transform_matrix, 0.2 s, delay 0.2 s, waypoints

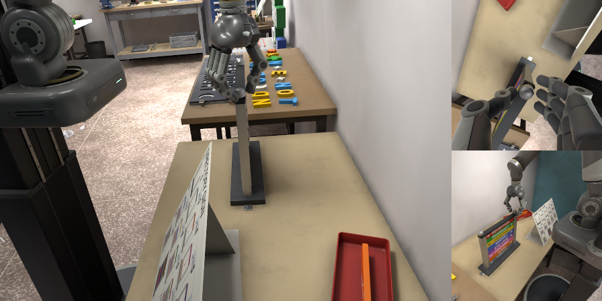R 474 106 339, 0 0 -100, -84 -54 0, 37, tips 0 -31 176, 30 27 178, 0 30 179, -30 27 178. Base. Camera 607 -716 623, -19 86 -48, 98 17 -9
matrix: 0.536 -0.844 -0.004 0.474 -0.844 -0.536 0.001 0.106 -0.003 0.003 -1.000 0.339; gripper: 0.037; thumb: 0.000 -0.031 0.176; index: 0.030 0.027 0.178; middle: 0.000 0.030 0.179; ring: -0.030 0.027 0.178
base: 0.000 0.000 0.000

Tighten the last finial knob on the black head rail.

matrix: 0.837 -0.548 -0.004 0.474 -0.548 -0.837 -0.001 0.106 -0.003 0.003 -1.000 0.341; gripper: 0.040; thumb: 0.000 -0.032 0.176; index: 0.030 0.030 0.178; middle: 0.000 0.030 0.178; ring: -0.030 0.029 0.178
